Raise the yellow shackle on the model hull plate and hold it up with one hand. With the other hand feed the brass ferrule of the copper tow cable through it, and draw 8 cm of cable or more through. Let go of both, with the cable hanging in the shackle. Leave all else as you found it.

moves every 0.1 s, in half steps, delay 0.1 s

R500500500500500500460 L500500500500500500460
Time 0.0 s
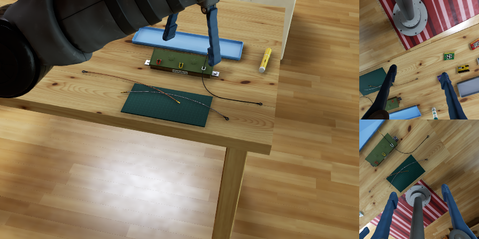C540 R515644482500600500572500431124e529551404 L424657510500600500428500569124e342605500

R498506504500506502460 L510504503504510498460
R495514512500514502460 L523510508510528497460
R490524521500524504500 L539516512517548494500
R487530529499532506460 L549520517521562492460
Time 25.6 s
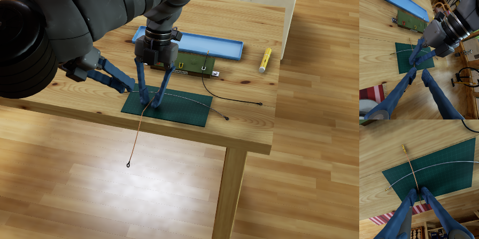C540 R493695497492598481593500463014e517573453 L480675487570566527569448451016e354654474

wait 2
R500500500500500500493
R500498500500500500493
R500498500500500500493
R500498500500500500490
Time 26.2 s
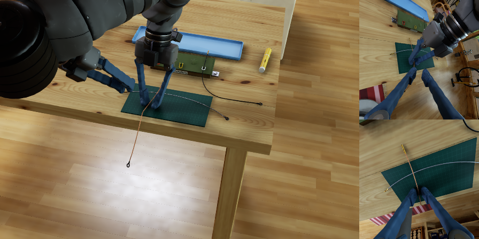C540 R493695497492598481593500463004e516573453 L480675487570566527569447451016e354654474

hold
hold
R502496502
R502492502498500500500
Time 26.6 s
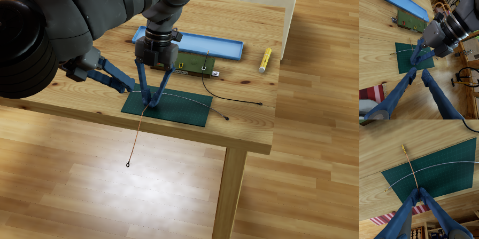C540 R493695497492598481593500463000e516573453 L480675487570566527569448451016e354654474

R505482507496502502500
R507472509494504503500 L502500500
R511464511491506505500 L510498503504498502500
R513458511489506505500 L520496504506496505500
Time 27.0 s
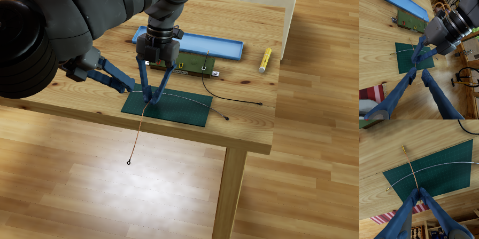C540 R494692498491597478592500461000e516572453 L480675487570566527569448451016e355654473

R513454513489506505500 L527494507509496507500
R515452514489506505500 L531494507511496509500
R515452514489506505500 L535494508511496509500
R515454512489506505500 L535494508511496509500
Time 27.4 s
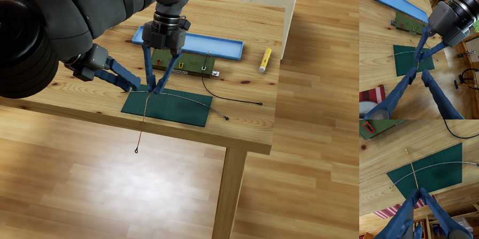C540 R496684500487596473591500458000e516570453 L484674488566568532573453450016e362651473

R513458511489506505500e498502504 L531494507511496509500
R511462509490504503500e502510500 L525494507509496507500
R509472507492504503500 L520496504508496505500
R506482505 L514498503e520482502
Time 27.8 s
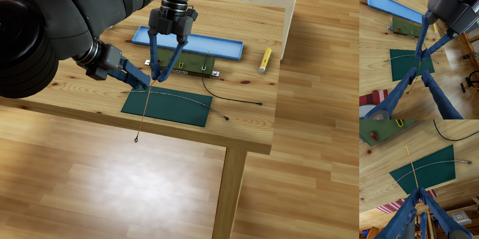C540 R498677502484593468589500455000e516571453 L489673490562569538576460449016e369648471

L508498501504498502500
R500496502
hold
L500500500
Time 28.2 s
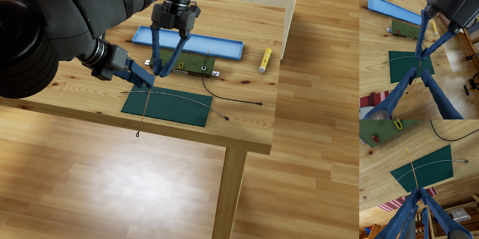C540 R499675502483593467589500454000e516571453 L491673490561569540577462449016e370646472

hold
hold
L511504513496504504500
L520510524493506507500e519464516
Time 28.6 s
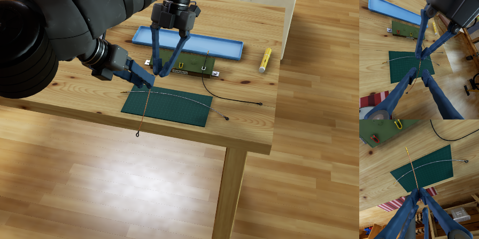C540 R499675502483593467589500454000e516571454 L491673490561569540577462449016e371646472

L525516529e520456520
L520518522e516462518
L511514511
hold
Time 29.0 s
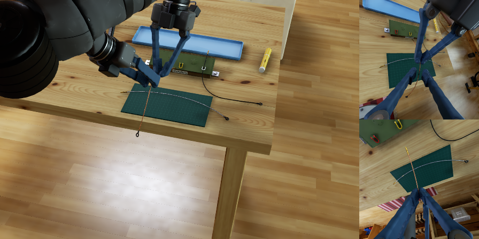C540 R499675502483593467589500454000e516571454 L495675494559572536577463448016e374640475

hold
L500500500500500500484
hold
hold
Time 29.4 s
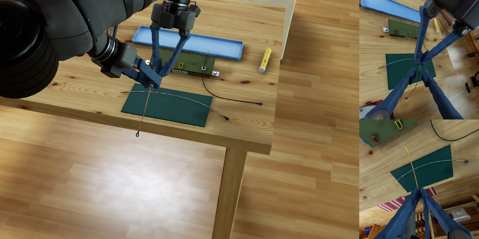C540 R499675503483593467589500454000e516571454 L495676494559572536577463448016e374639475

hold
hold
hold
hold
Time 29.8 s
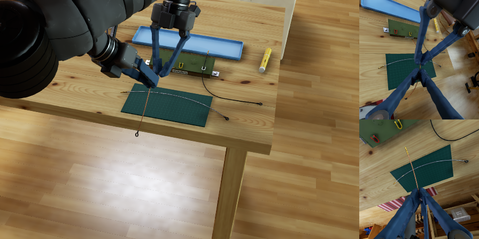C540 R499675502483593467589500454000e516571454 L495676494559572536577463448000e374639475

hold
hold
hold
hold
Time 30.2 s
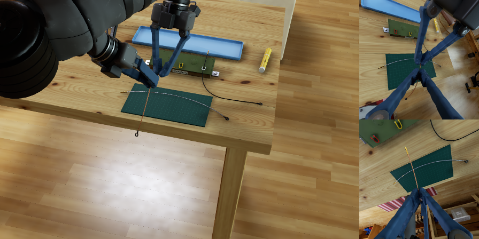C540 R499675502483593467589500454000e516571454 L495676494559572536577463448000e374639475

hold
hold
R500500500500500500514
hold
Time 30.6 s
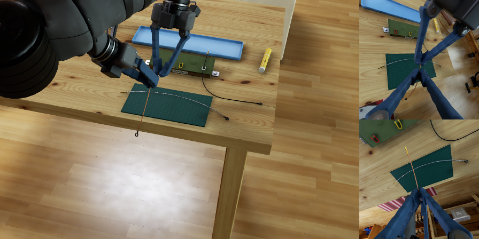C540 R499675502483593467589500454000e516571454 L495676494559572536577463448000e374639475

hold
hold
hold
hold
hold
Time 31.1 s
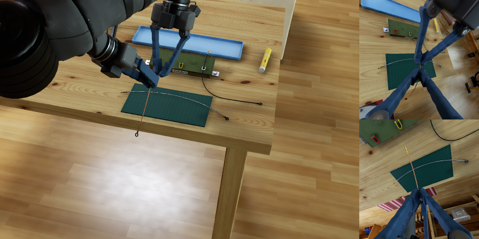C540 R499675502483593467589500454000e516571454 L495676494559572536577463448000e374639475

hold
hold
hold
hold
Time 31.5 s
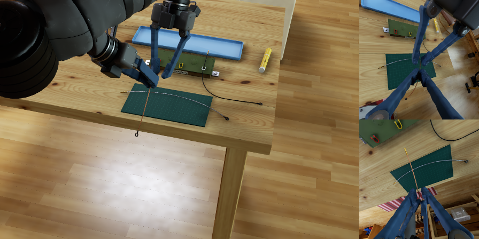C540 R499675502483593467589500454014e516571454 L495676494559572536577463448000e374639475

R505492509
R510480519
R519474534506504497500
R524480545515508493500
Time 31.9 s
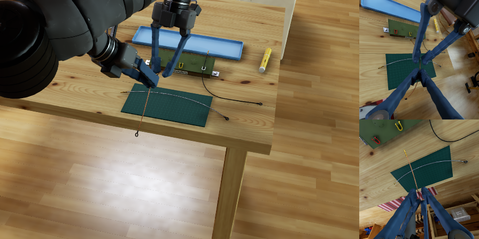C540 R499674504483593467589500454014e515571454 L495676494559572536577463448000e374639475

R529492553525514490500
R530504557533516487500 L500498502500502502500
R532512558540520486500 L498496504498504504500
R530514557542520484500 L495494506495506506500
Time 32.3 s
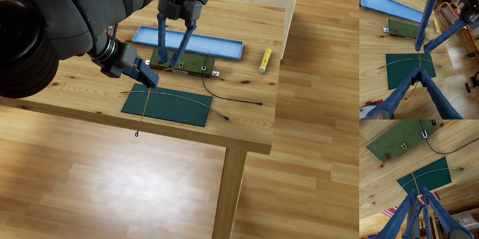C540 R505672513486597482585502448014e517568451 L495676495559572536577463448000e374639475

R532516558542520484500 L491492507495508506500
R532516559542520484500 L489492509493508507500
R532516559542520484500 L487490511493510507500
R532516558542522484500 L489488511493510509500
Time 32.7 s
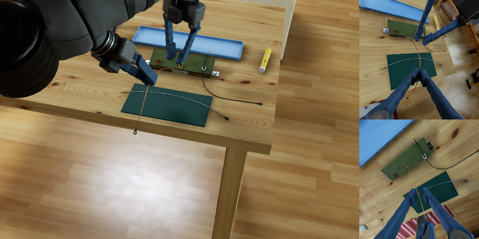C540 R510675523495600506579508439014e519567447 L493674496558575531576464445000e373636477

R526522561538518486500 L489490511493510509500
R518534562531516487500e488508521 L489488509493508507500
R506544557523510490500 L491492507495506506500
R499546548 L493494505498504504500
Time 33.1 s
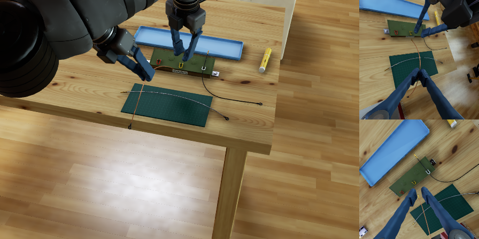C540 R514679533505596526573515433014e518568450 L492672497556579525574466443000e373633479

R495536532 L496496504498504504500
R496522518 L498498502
hold
L500500500500500500500
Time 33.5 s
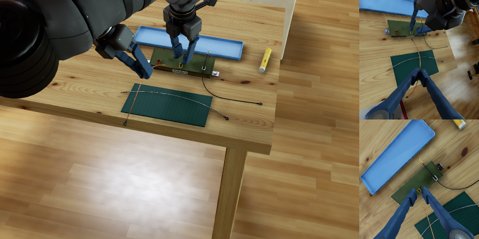C540 R514685538507595530572516433014e515571454 L491672498555581523574466442000e373632480

hold
hold
hold
R490520497
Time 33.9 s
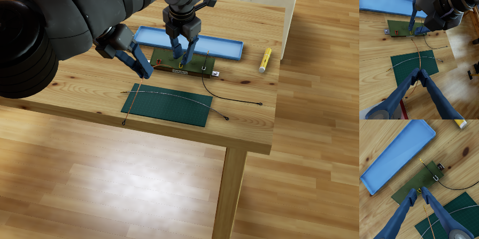C540 R513685538507595530572516433014e515571454 L491672498555581523574466442000e373633480

R482538494e484506522
R484544494e475504530
R494532499e473498527
R506518501e482496518
